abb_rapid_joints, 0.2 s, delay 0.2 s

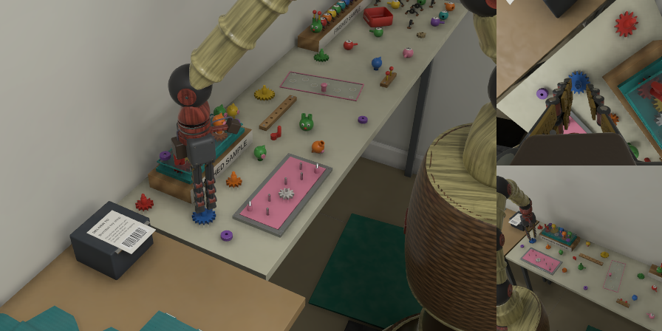R joints -12 26 30 83 2 40 -29, 641 157 57, -1 0 -100, 64 -77 0, 26. Torso joints 208. Base. Camera 247 1080 931, 23 -75 -62, -96 -28 -2
MoveAbsJ [-12.4,25.9,30.4,83.0,1.5,40.0,-28.5], vmax, fine, tool0;
g_MoveTo 26.2;
Set_torso [207.8];
Set_base [0.0,0.0,0.0];

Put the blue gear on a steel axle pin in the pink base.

MoveAbsJ [-12.5,27.5,31.2,82.6,1.6,37.8,-28.5], vmax, fine, tool0;
